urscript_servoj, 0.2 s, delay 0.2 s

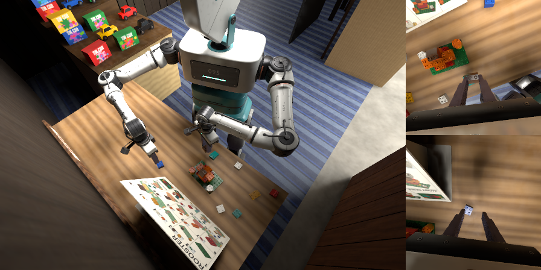R joints 74 48 -81 105 79 -89 83, 448 -220 83, 0 0 -100, -46 -89 0, 51. L joints 80 18 -93 118 79 -89 63, 312 18 91, 0 -1 -100, -61 -79 0, 30. Torso joints 385. Base. Camera 749 195 938, -50 -22 -84, -34 94 -4
servoj([1.2850, 0.8340, -1.4221, 1.8258, 1.3704, -1.5568, 1.4535]) # right
rq_move(153) # right
servoj([1.3929, 0.3131, -1.6151, 2.0600, 1.3716, -1.5583, 1.0993]) # left
rq_move(194) # left
set_torso([0.385])
set_base([0.000, 0.000, 0.0000])

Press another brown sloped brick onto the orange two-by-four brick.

servoj([1.4467, 0.4159, -1.5315, 1.8591, 1.4582, -1.5923, 0.9485]) # left
rq_move(213) # left
set_base([0.000, 0.000, 0.0003])
